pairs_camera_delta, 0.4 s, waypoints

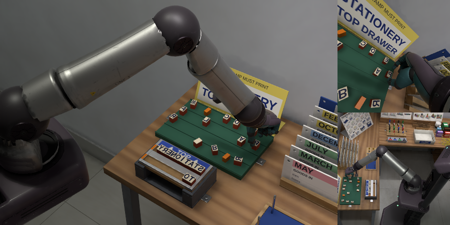R 257 74 1471, 2 74 67, 62 -54 57, 18, tips 15 24 124, 15 70 125, 7 44 74, -10 40 66, -21 39 59. Base. Camera 1087, -3 -74 -67

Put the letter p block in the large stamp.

position x=+0 y=+11 z=+9 thumb thumb_x=+0 thumb_y=+0 thumb_z=+0 index index_x=+0 index_y=+0 index_z=+0 middle middle_x=+0 middle_y=+0 middle_z=-1 ring ring_x=+0 ring_y=+0 ring_z=+0 little little_x=+0 little_y=+0 little_z=+0 | base forward=+0 left=+0 turn_left=+0.0
